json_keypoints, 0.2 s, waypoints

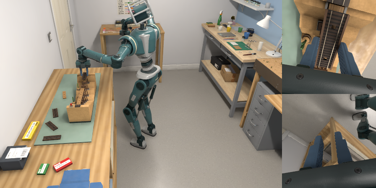R 361 -200 203, -1 0 -100, -100 1 1, 22. L 243 567 182, 3 0 -100, -81 -59 -2, 35. Base. Camera -1003 1743 1047, 43 -72 -54, -86 -51 0
{"right": {"points": [361.9, -200.2, 323.3, 382.3, -200.7, 203.2, 340.0, -200.3, 203.4]}, "left": {"points": [239.1, 567.2, 301.7, 220.3, 551.0, 181.2, 264.8, 583.2, 182.4]}, "base": [0.0, 0.0, 0.000]}

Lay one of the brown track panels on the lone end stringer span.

{"right": {"points": [361.9, -200.4, 323.5, 382.6, -201.5, 203.5, 340.4, -200.7, 203.6]}, "left": {"points": [242.1, 564.2, 300.7, 225.7, 549.7, 180.2, 265.4, 578.5, 181.3]}, "base": [0.1, -0.4, -0.001]}
